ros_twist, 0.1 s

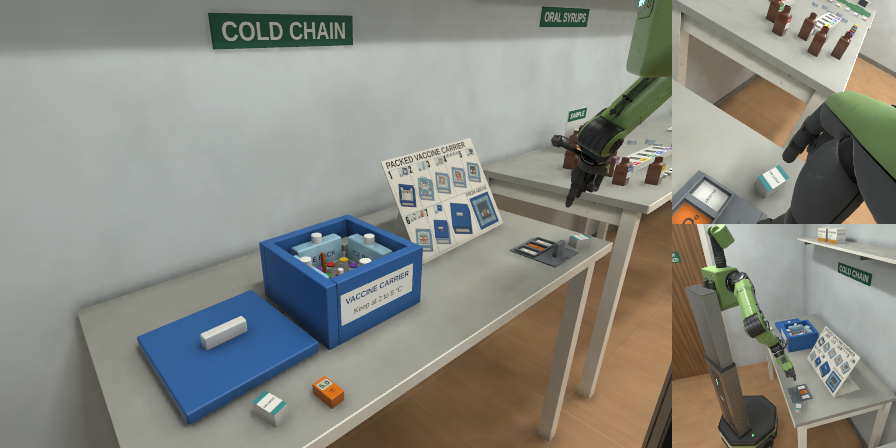R 106 -495 174, 17 -13 -98, -35 -94 6, 38, tips 15 10 124, 15 83 125, 6 44 74, -10 40 66. Base. Camera 248 681 548, 39 -84 -39, -91 -40 -4

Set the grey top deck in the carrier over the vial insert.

twist: {linear: {x: -0.001, y: 0.004, z: -0.070}, angular: {x: 0.00, y: 0.00, z: 0.00}}
gripper: {position: 0.038}
thumb: {thumb_x: 0.000, thumb_y: 0.000, thumb_z: 0.000}
index: {index_x: 0.000, index_y: 0.000, index_z: 0.000}
middle: {middle_x: 0.000, middle_y: 0.000, middle_z: 0.000}
ring: {ring_x: 0.000, ring_y: 0.000, ring_z: 0.000}
cmd_vel: {linear: {x: 0.000, y: 0.000}, angular: {z: 0.00}}
